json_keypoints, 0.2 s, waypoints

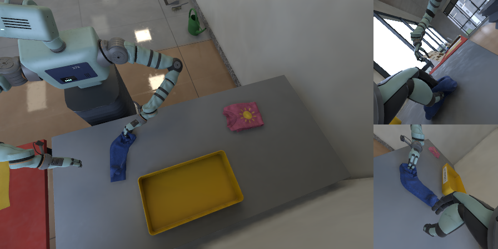R 513 -106 133, 0 1 -100, 34 94 1, 34, tips 12 16 104, 18 62 105, 4 63 105. L 389 148 23, 22 -47 -86, -37 77 -52, 3, tips 14 -33 103, 18 -49 105, 4 -49 104. Base. Camera 811 331 998, -36 16 -92, 31 95 4
{"right": {"points": [513.3, -106.5, 252.8, 504.5, -131.2, 132.7, 522.5, -80.6, 133.0], "thumb": [12.3, 16.1, 104.2], "index": [17.9, 62.0, 105.1], "middle": [3.6, 62.7, 105.1]}, "left": {"points": [362.3, 204.0, 125.8, 384.5, 157.1, 17.0, 393.0, 139.1, 28.9], "thumb": [14.2, -32.9, 102.9], "index": [17.8, -48.8, 104.7], "middle": [3.6, -48.7, 104.4]}, "base": [0.0, 0.0, 0.000]}

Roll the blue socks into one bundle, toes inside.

{"right": {"points": [513.2, -106.3, 252.9, 504.4, -131.1, 132.7, 522.5, -80.3, 133.0], "thumb": [12.4, 15.8, 104.2], "index": [17.9, 61.2, 105.1], "middle": [3.6, 62.7, 105.0]}, "left": {"points": [366.5, 190.9, 138.2, 383.4, 152.4, 25.4, 391.4, 136.1, 33.9], "thumb": [14.1, -44.1, 98.7], "index": [17.2, -40.0, 101.5], "middle": [3.8, -44.4, 102.5]}}
